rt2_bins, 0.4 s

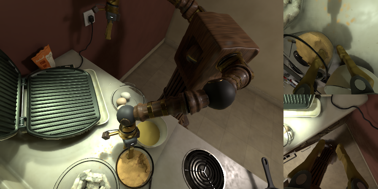R 606 -151 1085, 18 26 -95, 0 -97 -26, 34. L 564 451 949, -6 37 -93, 16 -91 -38, 34. Camera 647 575 1595, -25 -51 -82, -97 19 18

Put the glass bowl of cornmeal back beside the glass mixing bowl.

0 128 128 128 128 128 128 168 128 125 152 128 128 128 168
